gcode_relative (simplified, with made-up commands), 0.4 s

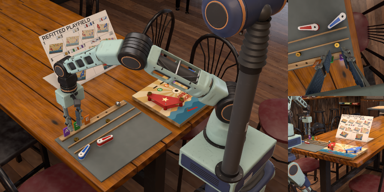R 575 260 102, 0 0 -100, 3 100 0, 33. Base. Camera -446 907 1154, 55 -57 -61, -72 -69 0

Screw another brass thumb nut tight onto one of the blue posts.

G91 G1 X1.4 Y3.5 Z-10.2 A-0.2 B0.3 C1.2 S32.9
